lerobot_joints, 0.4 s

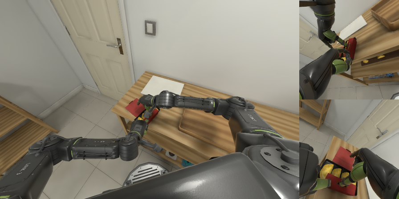R joints 53 44 -74 119 32 -58 45, 452 -71 74, 12 8 -99, 83 54 15, 63, tips 15 -6 125, 15 100 125, 7 43 74, -10 40 66, -21 39 60. L joints 50 21 -97 127 1 -88 80, 329 -40 34, 17 -7 -98, -90 40 -18, 0, tips 32 -78 94, 29 -110 121, 5 -40 64, -10 -38 59, -22 -38 54. Torso joints 449. Base. Head -14 50. Camera 97 -19 593, 62 -15 -77, -24 -97 0
{"right_j1.pos": 52.9, "right_j2.pos": 44.2, "right_j3.pos": -73.8, "right_j4.pos": 119.3, "right_j5.pos": 31.8, "right_j6.pos": -58.0, "right_j7.pos": 45.5, "right_grip.pos": 66, "right_thumb_x.pos": 15.4, "right_thumb_y.pos": -6.5, "right_thumb_z.pos": 124.7, "right_index_x.pos": 15.3, "right_index_y.pos": 100.3, "right_index_z.pos": 125.5, "right_middle_x.pos": 6.6, "right_middle_y.pos": 43.3, "right_middle_z.pos": 74.3, "right_ring_x.pos": -9.9, "right_ring_y.pos": 40.1, "right_ring_z.pos": 66.3, "right_little_x.pos": -21.3, "right_little_y.pos": 39.4, "right_little_z.pos": 59.8, "left_j1.pos": 50.1, "left_j2.pos": 21.4, "left_j3.pos": -96.7, "left_j4.pos": 126.8, "left_j5.pos": 0.5, "left_j6.pos": -87.6, "left_j7.pos": 79.8, "left_grip.pos": 0, "left_thumb_x.pos": 32.3, "left_thumb_y.pos": -78.1, "left_thumb_z.pos": 94.5, "left_index_x.pos": 28.7, "left_index_y.pos": -110.0, "left_index_z.pos": 120.8, "left_middle_x.pos": 5.4, "left_middle_y.pos": -40.1, "left_middle_z.pos": 63.6, "left_ring_x.pos": -10.0, "left_ring_y.pos": -37.7, "left_ring_z.pos": 58.8, "left_little_x.pos": -22.1, "left_little_y.pos": -37.6, "left_little_z.pos": 54.3, "t1.pos": 448.8, "forward.pos": 0.0, "left.pos": 0.0, "turn_left.pos": 0.0, "pan.pos": -13.9, "tilt.pos": 49.9}

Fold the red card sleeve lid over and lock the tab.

{"right_j1.pos": 60.5, "right_j2.pos": 34.6, "right_j3.pos": -74.7, "right_j4.pos": 106.1, "right_j5.pos": 44.5, "right_j6.pos": -64.2, "right_j7.pos": 38.3, "right_grip.pos": 67, "right_thumb_x.pos": 14.8, "right_thumb_y.pos": -7.2, "right_thumb_z.pos": 124.5, "right_index_x.pos": 15.4, "right_index_y.pos": 100.5, "right_index_z.pos": 125.6, "right_middle_x.pos": 6.6, "right_middle_y.pos": 43.3, "right_middle_z.pos": 74.4, "right_ring_x.pos": -9.9, "right_ring_y.pos": 40.0, "right_ring_z.pos": 66.3, "right_little_x.pos": -21.0, "right_little_y.pos": 39.5, "right_little_z.pos": 59.9, "left_j1.pos": 50.1, "left_j2.pos": 21.3, "left_j3.pos": -96.6, "left_j4.pos": 126.6, "left_j5.pos": 1.1, "left_j6.pos": -87.8, "left_j7.pos": 79.7, "left_grip.pos": 0, "left_thumb_x.pos": 32.2, "left_thumb_y.pos": -78.0, "left_thumb_z.pos": 94.4, "left_index_x.pos": 28.2, "left_index_y.pos": -106.5, "left_index_z.pos": 122.8, "left_middle_x.pos": 5.4, "left_middle_y.pos": -39.7, "left_middle_z.pos": 63.5, "left_ring_x.pos": -10.1, "left_ring_y.pos": -37.1, "left_ring_z.pos": 58.7, "left_little_x.pos": -21.7, "left_little_y.pos": -37.7, "left_little_z.pos": 54.9, "t1.pos": 448.8, "forward.pos": 0.0, "left.pos": 0.0, "turn_left.pos": 0.0, "pan.pos": -13.8, "tilt.pos": 49.9}
